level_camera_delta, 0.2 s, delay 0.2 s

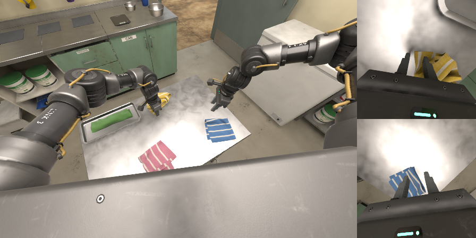R 192 550 401, -22 97 6, 15 -3 99, 39. L -142 680 443, 0 100 0, -59 0 81, 33. Base. Head -7 60. Camera 1536, 1 87 50, 100 -1 0

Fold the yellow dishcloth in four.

R500500501500500500500 L500503500499500499492 B500500500
